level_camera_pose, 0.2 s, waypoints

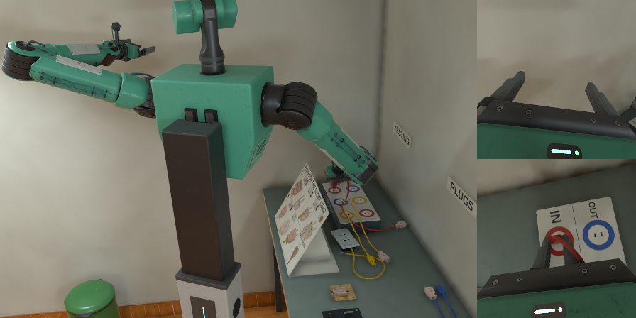R 368 1058 1953, -3 82 57, 100 0 5, 21. L -424 370 1945, 41 7 91, 88 22 -41, 110. Base. Camera 1165, -3 42 91, 100 7 0
R592765738497582557600500505021 L394593736541507591588522459110 B500500500

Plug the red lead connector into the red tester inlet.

R592766739497582557600500506000
